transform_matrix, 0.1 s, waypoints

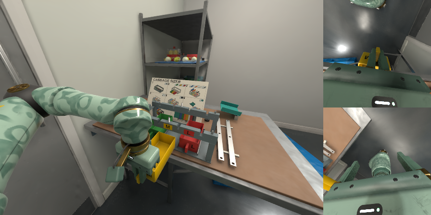R 453 -331 232, 0 0 -100, -50 -87 0, 110. L 398 186 71, 0 0 -100, 5 100 0, 9. Base. Head 25 25. Camera 238 39 398, 82 38 -42, 42 -91 0
right matrix: 0.866 -0.501 0.001 0.453 -0.501 -0.866 0.004 -0.331 -0.001 -0.004 -1.000 0.232; gripper: 0.110
left matrix: -0.999 0.050 -0.004 0.398 0.050 0.999 0.003 0.186 0.005 0.003 -1.000 0.071; gripper: 0.009
base: 0.000 0.000 0.000
head: 0.439 0.438

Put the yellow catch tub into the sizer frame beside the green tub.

right matrix: 0.872 -0.489 0.000 0.453 -0.489 -0.872 0.003 -0.332 -0.001 -0.003 -1.000 0.232
left matrix: -0.999 0.041 0.003 0.423 0.041 0.999 0.003 0.184 -0.003 0.003 -1.000 0.067; gripper: 0.000
base: -0.001 0.000 0.001
head: 0.442 0.441
